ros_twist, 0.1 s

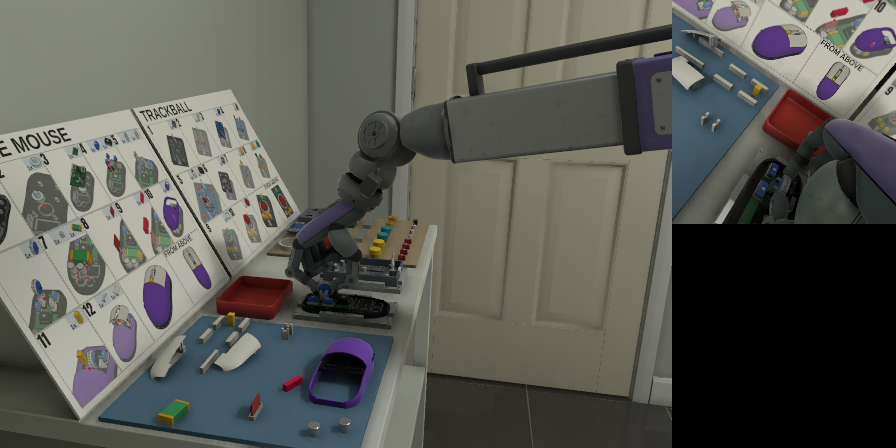R 749 33 27, -21 8 -97, 94 29 -18, 2, tips 18 31 105, 18 64 105, 7 32 69, -8 28 64, -17 31 56. Base. Camera 338 726 371, 48 -83 -29, -87 -50 1

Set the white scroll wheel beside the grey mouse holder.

twist: {linear: {x: 0.000, y: 0.000, z: 0.000}, angular: {x: 0.00, y: 0.00, z: 0.00}}
gripper: {position: 0.004}
thumb: {thumb_x: 0.000, thumb_y: 0.000, thumb_z: 0.000}
index: {index_x: 0.000, index_y: 0.000, index_z: 0.000}
middle: {middle_x: 0.000, middle_y: 0.000, middle_z: 0.000}
ring: {ring_x: 0.011, ring_y: -0.001, ring_z: -0.007}
little: {little_x: 0.000, little_y: 0.000, little_z: 0.000}
cmd_vel: {linear: {x: 0.000, y: 0.000}, angular: {z: 0.00}}
